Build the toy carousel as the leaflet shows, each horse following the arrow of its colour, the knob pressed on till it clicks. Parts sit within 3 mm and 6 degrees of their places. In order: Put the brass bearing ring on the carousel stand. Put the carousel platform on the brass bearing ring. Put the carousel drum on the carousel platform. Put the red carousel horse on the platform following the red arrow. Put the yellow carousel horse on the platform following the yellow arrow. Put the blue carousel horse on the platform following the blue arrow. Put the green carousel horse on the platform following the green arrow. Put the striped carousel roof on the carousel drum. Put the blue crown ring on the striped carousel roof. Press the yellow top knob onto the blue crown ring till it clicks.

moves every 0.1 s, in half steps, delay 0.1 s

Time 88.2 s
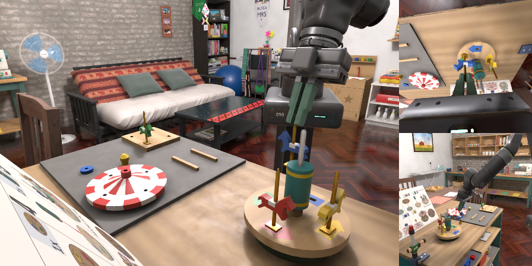C520 R544538359471592474568501427005e584419432

R530522463
R516520482
R506516495
R501508502
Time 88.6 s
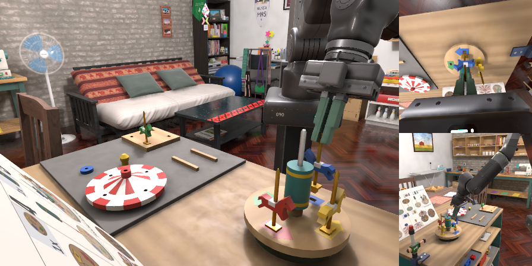C520 R549543352471592474568501427005e586422428

R500502503
hold
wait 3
R497498503
hold
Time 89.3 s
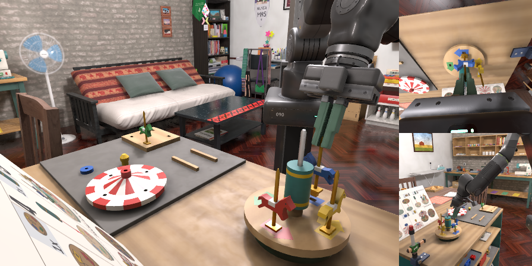C520 R549544352471592474568500427005e586422427

hold
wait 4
R501500504
R501504504
R501508504498500501500
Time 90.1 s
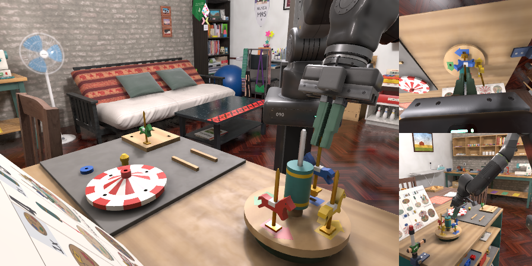C520 R549544352471592474568500427005e586422427

R501508504
R501508502
R501508502
R500508503
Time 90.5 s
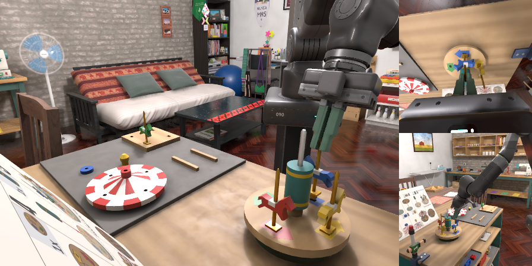C520 R549546353471592473568500427005e586424425

R500508503
R500508503
R500508503
R500506503
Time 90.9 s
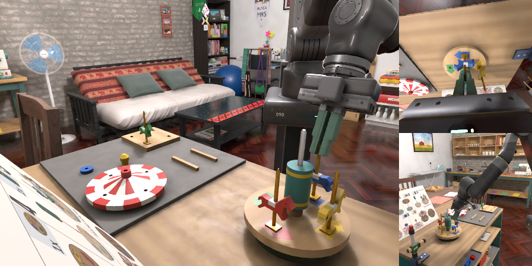C520 R549548353471592473568500427005e585424425

hold
R501500502
hold
hold
R501498502499500498519
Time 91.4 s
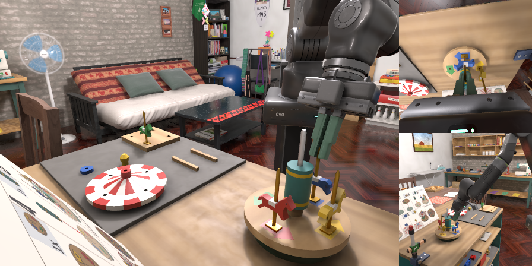C520 R549549353471592473568500427005e585425424

hold
hold
hold
hold
